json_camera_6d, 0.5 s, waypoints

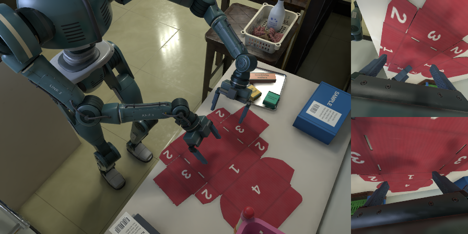R 132 117 1073, 56 69 46, 48 -72 50, 110. L 201 -13 1124, -26 86 44, 84 42 -35, 110. Base. Camera 1734, -4 -58 -81
{"right": {"position": [0.132, 0.117, 1.073], "rotation": [-0.674, 0.058, 0.736, 0.481, -0.722, 0.498], "gripper": 0.110}, "left": {"position": [0.201, -0.013, 1.124], "rotation": [0.486, -0.276, 0.829, 0.836, 0.424, -0.349], "gripper": 0.110}, "base": [0.000, 0.000, 0.000]}

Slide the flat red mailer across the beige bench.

{"right": {"position": [0.139, 0.142, 1.095], "rotation": [-0.676, 0.057, 0.735, 0.481, -0.721, 0.498], "gripper": 0.110}, "left": {"position": [0.201, -0.013, 1.124], "rotation": [0.485, -0.278, 0.829, 0.837, 0.422, -0.348], "gripper": 0.061}, "base": [0.000, 0.000, 0.000]}
